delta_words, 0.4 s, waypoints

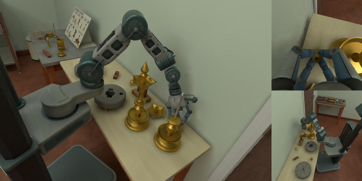R 298 640 606, 33 90 -29, -94 31 -11, 16, tips 0 -18 156, 17 0 157, 0 17 157, -17 0 157. Base. Camera 698, 6 61 79, 100 -10 0

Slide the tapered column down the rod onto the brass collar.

R up 14 tipaway 0 close 16t500508496i485500492m500485492r516500491 B500500500
